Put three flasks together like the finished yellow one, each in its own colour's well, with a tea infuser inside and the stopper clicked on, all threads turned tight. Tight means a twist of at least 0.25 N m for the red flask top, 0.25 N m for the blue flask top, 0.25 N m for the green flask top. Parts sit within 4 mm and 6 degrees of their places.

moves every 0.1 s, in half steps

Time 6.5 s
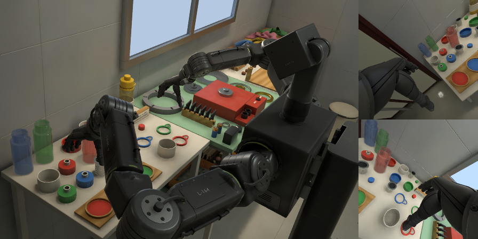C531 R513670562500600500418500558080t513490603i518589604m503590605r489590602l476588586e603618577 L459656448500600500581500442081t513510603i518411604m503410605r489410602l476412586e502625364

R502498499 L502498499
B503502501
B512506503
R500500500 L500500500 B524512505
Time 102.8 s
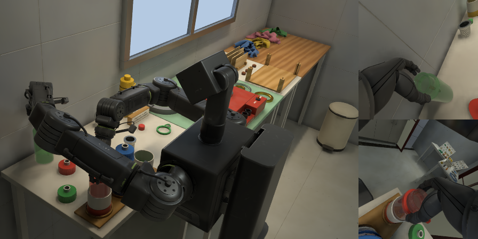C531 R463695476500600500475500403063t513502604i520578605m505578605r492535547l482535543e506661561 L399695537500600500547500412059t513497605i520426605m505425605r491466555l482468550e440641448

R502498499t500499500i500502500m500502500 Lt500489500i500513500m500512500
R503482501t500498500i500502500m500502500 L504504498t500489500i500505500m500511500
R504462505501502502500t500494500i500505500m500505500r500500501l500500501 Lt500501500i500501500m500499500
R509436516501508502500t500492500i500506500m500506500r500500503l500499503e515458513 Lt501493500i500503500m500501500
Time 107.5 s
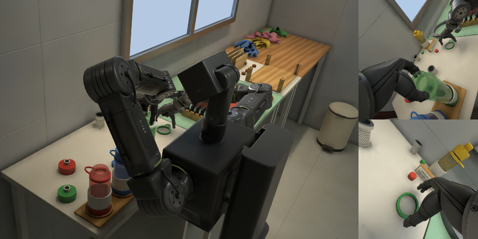C531 R513725609500600500407500537078t513494604i520584605m505585605r492534555l483533550e603662577 L494671527500600500547500412045t513491605i520433605m506433605r492465547l482465543e472598444

L500522500
L501526497502500499500
L500538496
L499548494
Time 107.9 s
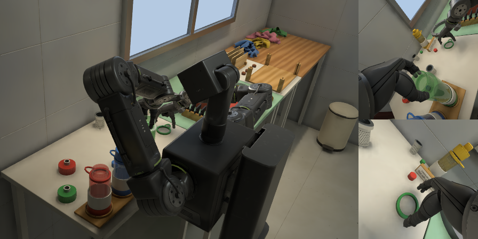C531 R513725609500600500407500537078t513494604i520584605m505585605r492534555l483533550e603662577 L494675527501600500547500412045t513491605i520433605m506433605r492465547l482465543e471599446

L500558496e506510528
L500560496e508510532
L501562497
R501496497 L501558497e489524535
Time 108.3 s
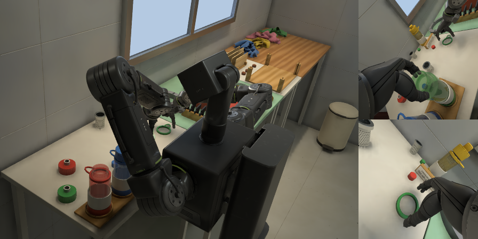C531 R513725609500600500407500537078t513494604i520584605m505585605r492534555l483533550e603662577 L494686527501600500547500412045t513491605i520433605m506433605r492465547l482465543e472601451

L501542497e479528527
L500526496t501485499i500508500m499507499r500499500e477526517
Lt500495500i500503500m500502500r500499500
L500504496t500501500i500499500m500499500r500501500
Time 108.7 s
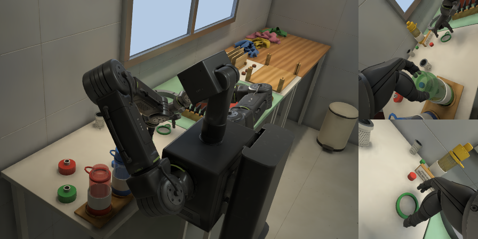C531 R513725609500600500407500537078t513494604i520584605m505585605r492534555l483533550e603662577 L494692527501600500547500412046t512492605i520433605m505433605r492464547l482465543e469605454

L501500497t500501500r500501500
Lt500501500i500498500m500498500
Lt500502500i500498500m500498500
Lt500505500i500494500m500494500r500500501l500501501
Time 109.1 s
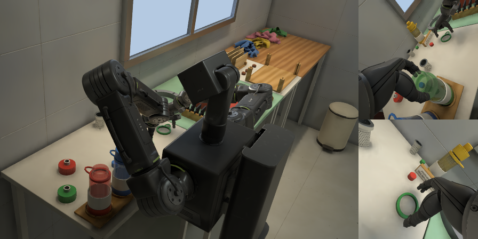C531 R513725609500600500407500537078t513494604i520584605m505585605r492534555l483533550e603662577 L494693527501600500547500412051t512494605i520430605m505431605r492465547l482465543e469606454

Lm500494500r500502502
Lt500502500i500496500r500501505l500501502
Lr500501503l501501505
Lr500500502
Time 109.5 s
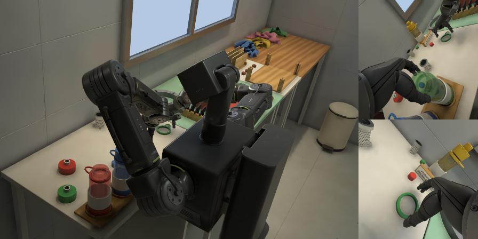C531 R513725609500600500407500537078t513494604i520584605m505585605r492534555l483533550e603662577 L494693527501600500547500412060t512497605i520425605m505425605r492466551l482466546e469606455

L501490497r500499503
L501472497
R500508496 L499444503500506500500r500500503l500500501
R499524494 L495416509500514500500
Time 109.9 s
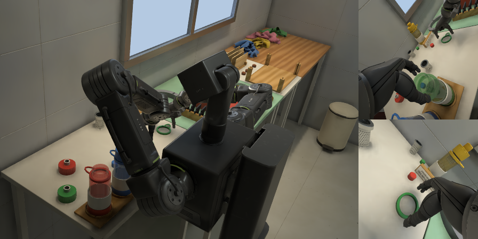C531 R513725609500600500407500537078t513494604i520584605m505585605r492534555l483533550e603662577 L494688527501600500547500412060t512497605i520425605m505425605r492466554l482467549e469604452

R498534495 L492410517500526500500
R498534495 L489428525500536500500r500500501
R499526498 L485460531500542500500l500501501
R501516497501502502500 L484486533500544500500e459538505
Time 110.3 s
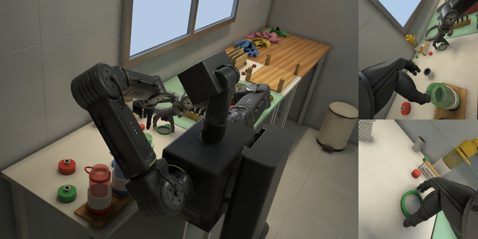C531 R512731608500600500407500537078t513494604i520584605m505585605r492534555l483533550e601663578 L492676532501600500529500404060t512497605i520425605m505425605r492466555l482467550e463606447

R501508497t500507500i500494500m500494500 L484506533500546500500e457544512
R501502497t500512500i500489500m500489500 L483518531502546499500
R501500497500500500500t500512500i500488500m500488500 L485528531503546501500
Rt500502500i499500500m500499500 L484536533503546501500
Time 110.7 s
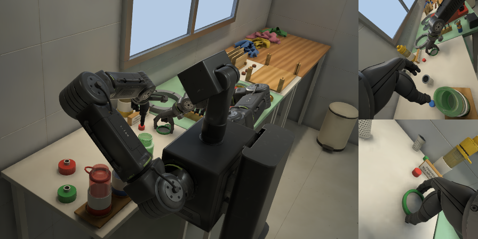C531 R512733608500600500407500538063t513501604i520576605m505577605r492534555l483533550e601663578 L489678538501600500502500400060t512497605i520425605m505425605r492466556l482468550e455615449

Rt500509501i499499501m500498500r500500499l500500499 L484542533501546502500
Rt501517501i499495501m500495500r500500497l500500498 L486544532500546500500
R499490494500498500500t501520500i500491501m500492500 L486548532500546500500
R498476486500494500500i500490500m500490499l500500498 L486550532502546499500
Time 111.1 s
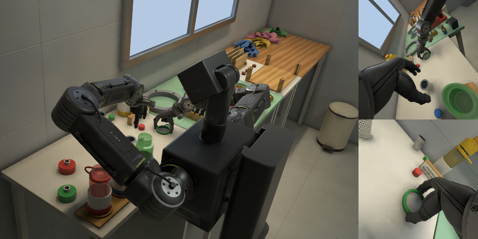C531 R512732608500600500407500537062t513503605i520578606m505578605r492534553l482533548e601663577 L487686544501600499474499403060t512497605i520425605m505425605r492466556l482468550e449629455

R493452470500484500500r500500498l500500498 L484554533503546501500
R489430446500472500500r500500498 L484552533503546501500
R484418424500462500500t500518499r500500498l501501498 L486552532501546502500
R481418412500456500500 L486552532501546502500
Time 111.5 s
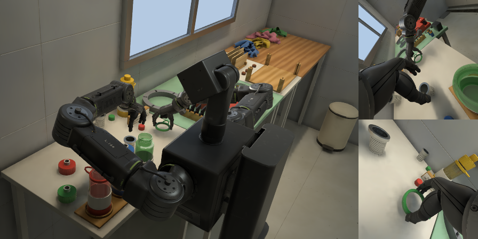C531 R511722600500600500403500524061t513503605i520577606m505577605r492533551l482533546e604662576 L484695551501600499448500414060t512497605i520425605m505425605r492466556l482468550e446645462

R479420409500454500500r500500498l500500498 L486552532501546502500e519578548
R478424407499452498500e495502502 L484554533502546499500e526570550
R478426407499452498500 L484554533502546499500
R480430406498452501500r500501499l500501499 L484552533503546501500
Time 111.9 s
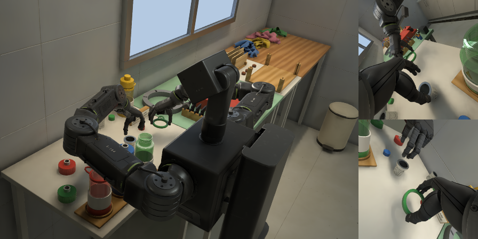C531 R507709585500600501400500496061t513503605i520577606m505577605r492533549l482533544e603661576 L481705557501600499427500432060t512497605i520425605m505425605r492466556l482468550e450658470

R480430406498452501500 L485546531501544502500
R480432406498452501500 L489540525501536502500
R478432407500452500500 L492528517501526502500
R478434407499452498500i499491500r499501499l500501499 L496514506
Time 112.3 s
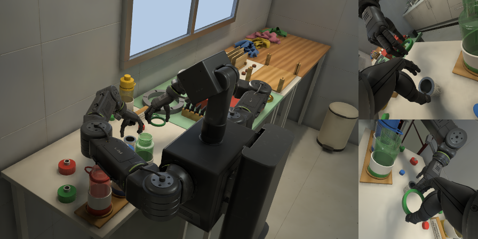C531 R504698569500600501405500468061t512503605i520577606m505577605r492534548l482535543e599661579 L478712562501600499413500451060t512497605i520425605m505425605r492466556l482468550e460666480

R477436405499452498500
R479438404498450501500e436488524
R480442406498452501500e431484522
R481444408498452501500e426482522
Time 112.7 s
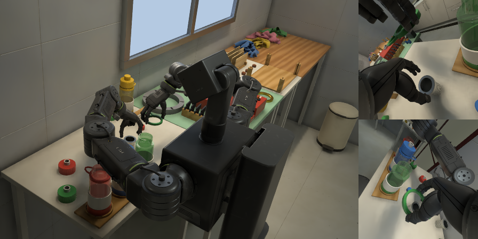C531 R500687553500600501418500442061t512503605i520577605m505577605r491535547l482535543e588659583 L478713563500600500412500453060t512497605i520425605m505425605r492466556l482468550e461666480

R481452408500452500500e417482519
R478458407499452498500 L501498497
R479470409500454500500
R480488410498456501500
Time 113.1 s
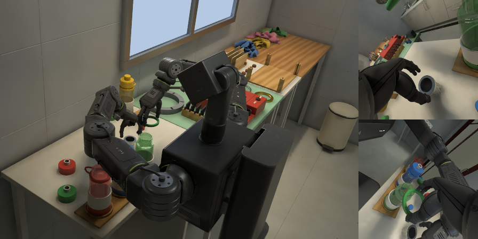C531 R496679538500600501438501421061t512503605i520577605m505577605r491535547l482535543e573656586 L478713563500600500412500453060t512497605i520425605m505425605r492466556l482468550e461666481

R485510426498464501500
R491528449498474501500
R497530473
R500520489
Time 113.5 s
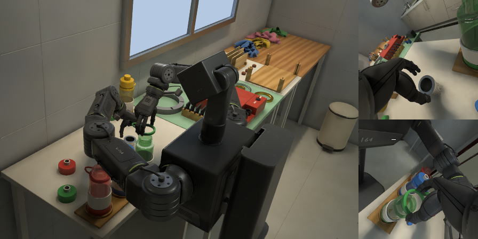C531 R494683528500600500453500412061t512503605i520577605m505577605r491535547l482535543e564657587 L478713563500600500412500453060t512497605i520425605m505425605r492466556l482468550e461666481

R502508495500498500500
hold
hold
hold
hold
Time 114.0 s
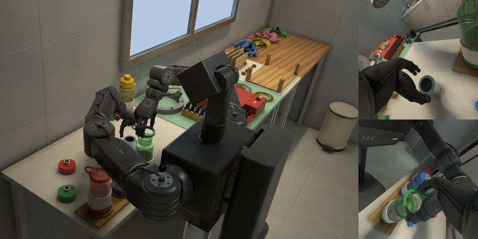C531 R494684527500600500454500411061t512503605i520577605m505577605r491535547l482535543e563657587 L478713563500600500412500453060t512497605i520425605m505425605r492466556l482468550e461666481

hold
L502498495
hold
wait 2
L500512496
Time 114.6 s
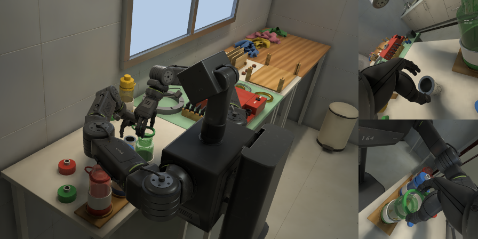C531 R494684527500600500454500411061t512503605i520577605m505577605r491535547l482535543e563657587 L478713563500600500412500453060t512497605i520425605m505425605r492466556l482468550e461666480

L500526496
L500532496
R499500498 L498528496t500498500i500503500m500503500
R500508496 L501518497t500493500i500508500m500508500
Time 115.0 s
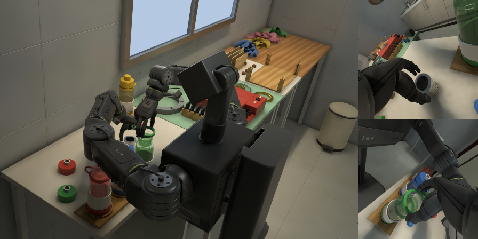C531 R494684527500600500454500411061t512503605i520577605m505577605r491535547l482535543e563657587 L478718562500600500412500453059t512497605i520425605m505425605r492466556l482468550e461669480

R501518493 Lt500489500i500512500m500512500
R503524492 Lt500489500i500511500m500511500
R502528495 Lt500501500i499500500m500501500
R501536497 Lt501493500i499501500m500501499r500500499l500500499
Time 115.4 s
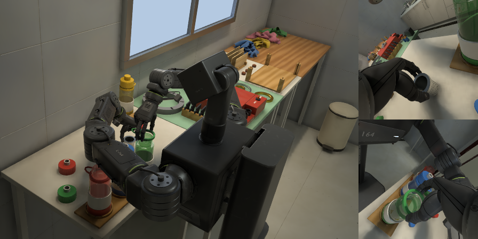C531 R494688527500600500454500411061t512503605i520577605m505577605r491535547l482535543e564659587 L478719562500600500412500453046t512492605i520434606m505434606r492466556l482468550e461670480

R501544497 L500496496t502485498i499505499m500504498r500500497l501500498
R501538497 L498482495t502480497i499508499m500508498
R501524497t501514500i499493501m500493500r500501500 L495462489t501483498i499509499l501499498
R501510497t500505500i500498500m500498500 L482434473502498499500t501482497i499512498m500511498r500500498l501500498e466460478
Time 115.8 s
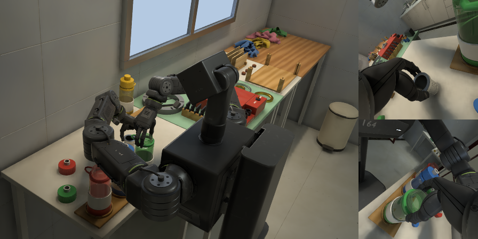C531 R494694527500600500454500411062t513503605i520577605m505577605r491535547l482535543e565662587 L478717562500600500412500453044t513489605i520433605m505433605r492466553l483467548e460668480

R501504497t500499500i500501500m500501500r500499500e501496502 L467412456500494500500r500500498l500500498
Rt500499500i500501500m500501500r500499500 L452404436500490500500r500500498l500500498
R498498496t500498500i500502500m500502500 L446406423500488500500
R499484498t500498500i500502500m500502500 L443416411500486500500t501480497i499510499r500500498l500500498
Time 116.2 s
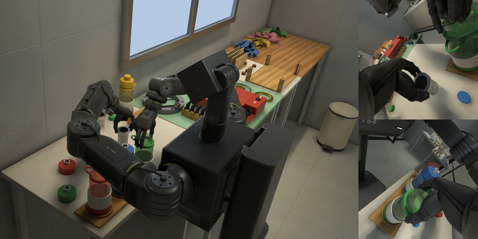C531 R494695527500600500454500411066t512500605i520579605m505579605r491535547l482535543e565661587 L471701553500600500414500448044t513491604i520434605m505434605r492466551l483467546e449658469

R497464503500504500500t500495500i500505500m500505500r500500501l500499501 L443422405499486498500
R488440518500510500500r500500503 L447428396499484498500r499500498l500499498
R474428536500516500500t500497500r500499503l500498504 L451434390499484498500
R459438560502526499500r500499505l500499503 L459436387500484500500e459466383
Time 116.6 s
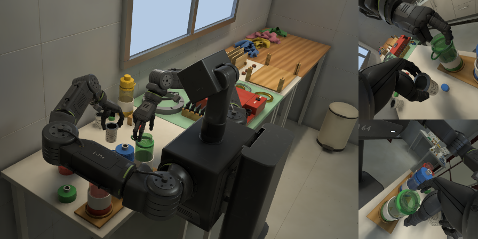C531 R492687530500600500450500414076t512495605i520584605m505584605r492534550l481534544e565658587 L461689536500600501420500441044t512490604i520434605m506434605r492466548l482466544e439652451

R445462579502534499500t500503500i500497500m500497500r500499506l501499506e491486500 L466440384497484499500r500499499l500499499e469466380
R437490594500540500500t500505500i500495500m500495500e493492499 L475442380497484499500
R431510601500542500500m500495500 L482444377497482499500
R429528602503544501500t500504500i500496500m500495500 L492446374499482498500
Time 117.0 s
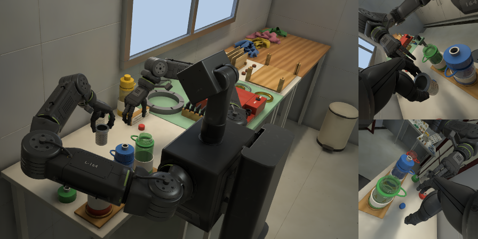C531 R481683545500600499432500426067t513500605i520579605m505580605r492533555l482533550e564657587 L456679516500600501426500433044t512490604i520434605m506434605r492465548l482465543e434647429

R431538601503544501500t500502500i500499500m500499500 L500450373499482498500
R430546599503544501500t500508500i499496500m500496500r500501499l500500499 L509454373499484498500r500499499
R433550600503542501500t500501500i499500500m500499500r500501500l500499500 L518458372498484501500e520488377
R432554598503542501500t500507500i500496500m500495500r500500499l500500499 L527468374497484499500e527494379
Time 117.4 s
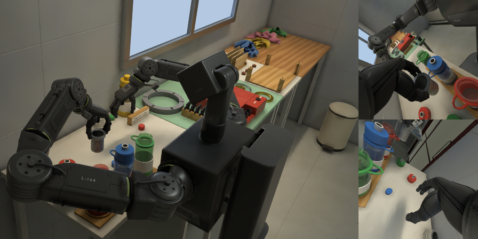C531 R469690563500600499416500446058t513505605i519576605m505576605r492534555l482533550e560660587 L457670494500600501433501425044t512490604i520434605m506434605r492465547l482465543e435645407

R435556599503542501500t500498500i500499500m500499500r500500501l500500501 L532482381497484499500e533502382
R434556597503542501500m500501500 L529500408497488499500
R434556597503542501500i500501500m500502500 L519514439
R434558597503542501500e443514490 L510516469
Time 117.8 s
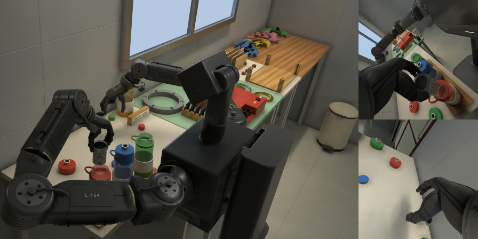C531 R457699580501600499405500469059t512504605i520575605m505576605r492534556l482533551e552662586 L462669477499600500440500420044t512490604i520434605m506434605r492465547l482465543e440646389

R435558599503542501500e437514486
R436556596503542501500e433514482
R439550590503538501500 L502500499
R451542572503532501500
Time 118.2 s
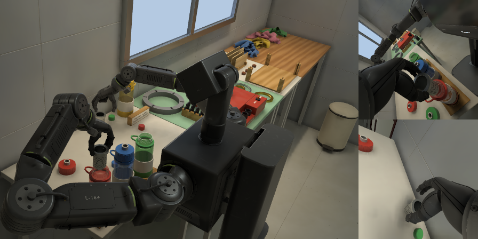C531 R445709597501600499400501493060t512503605i520575605m505576605r492534556l482533551e540665583 L462671476500600500440500420044t512490604i520434605m506434605r492465547l482465543e441647388

R465530550503522501500
R482516528503514503500
hold
R501502502503502501500
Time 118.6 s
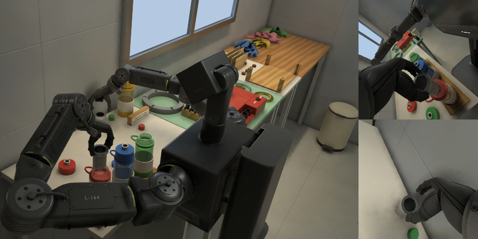C531 R441713604500600500400500503060t512503605i520575605m505576605r492534556l482533551e534667581 L462671476500600500440500420044t512490604i520434605m506434605r492465547l482465543e441647388

hold
hold
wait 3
R504500498 L503498501
hold
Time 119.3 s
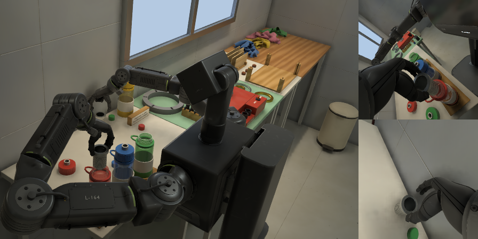C531 R441713604500600500400500503060t512503605i520575605m505576605r492534556l482533551e534667581 L462671476500600500440500420044t512490604i520434605m506434605r492465547l482465543e441647388

hold
R502498499 L502500499
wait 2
R501512497 L502508499502498499500
R501524497 L504516500
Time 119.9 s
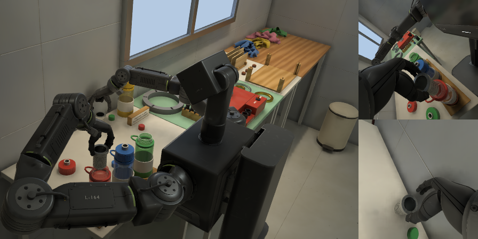C531 R441713604500600500400500503060t512503605i520575605m505576605r492534556l482533551e534667581 L462671476500600500440500420044t512490604i520434605m506434605r492465547l482465543e441647388

R501532497 L504524500501500497500
R501526497t500502500i500498500m500497500 L504528500
R502518499t500507500i500492500m500492500 L503538501
R502510499t500511500i500489500m500488500 L502550499
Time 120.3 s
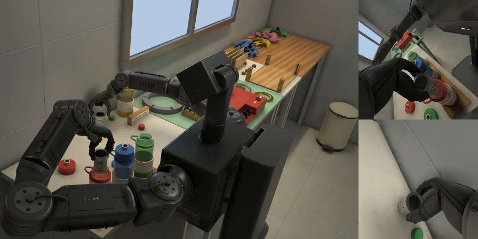C531 R441719604500600500400500503055t513505605i520573606m505573605r492534556l482533551e534669580 L463676476501600500440501420044t512490604i520434605m506434605r492465547l482465543e440649388

Rt500510500i500489500m500489500 L502558499
Rt500500499i501500500m500495500 L501560497
Rt501505499i500498499m500499499r500500499l500500499 L502544499
R504496498t501514498i499495499m500496498r500500497l501500498 L502526499t500485498i500507499m499507498
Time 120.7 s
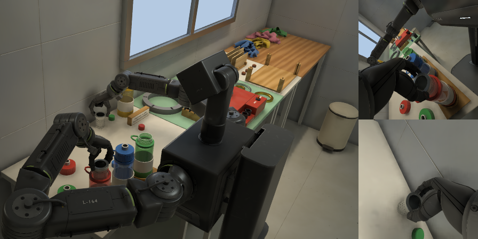C531 R440719604500600500400500503046t513508604i520567605m505566605r492534556l482533550e534670580 L463686476501600500440501420044t512490604i520434605m506434605r492465547l482465543e440653386

R506482495500498500500t501520498i499491499m500493498 L502512499t500495500i500502500m500502500
R510462487500496500500t501518498l501500498 Lt500501500i500499500m500499500
R523436468500488500500t501519497i499489498m500490498r500500498l501500498 L504502498t500501500
R537418446500480500500r500500498e546462519 L504498498t500502500i500498500m500498500
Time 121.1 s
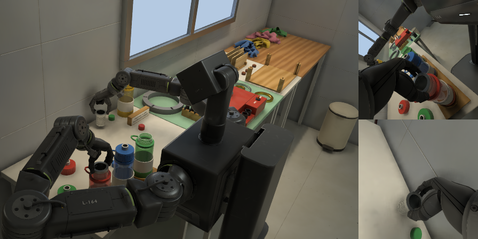C531 R442714602500600500400500501043t513511604i520567605m505566605r492534553l483533548e536668582 L463688477501600500440501420047t512492604i520433606m505433605r492465547l482465543e440654386

R552412429500472500500i499489499r500500498l500500498 L500484500500498500500t500502500i500498500m500498500
R559414417500468500500 L495472502501496502500t501505500i500494500m500494500r500500501l500500501e501482502
R562420409499464498500r500500498l500500498 L474470510501488502500i500493500m500493500r500502503l501502502
R565424405497464499500 L453482518500480500500r500501505l500501504
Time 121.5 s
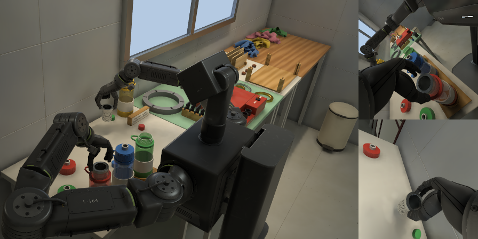C531 R451699589500600501401500483043t513510604i520567605m505566605r492534551l482533546e548661585 L461684477501600501442501419057t512496605i520427606m505427605r492465548l482466544e440652387

R566428403497462499500 L429512527500470500500t500501500r500501503l500501503
R568432402497462499500r500501498l500501498 L414540534500464500500t500502500i499497500m500497500r500500502
R567434400499460498500e541478504 L411564535499462503500t500504500i499495500m500495500r500500502l500500503
R569436399499460498500e536474502 L417580535499464503500
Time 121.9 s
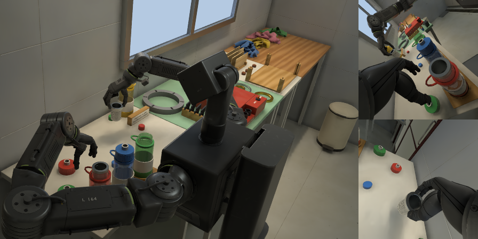C531 R463687572500600501408500462043t513510604i520567605m505566605r492534549l482534544e556658586 L447689483501600500459501409064t513499605i520422606m505422605r492466552l482467547e439654389

R569438399499460498500 L428592530499468503500r500500502
R571440398497460499500r500501499l500501499 L437602526501472502500r500500502e490528517
R573440398497460499500 L452608519501478502500l501500501
R572442396497460499500 L466610513502484504500r500500502
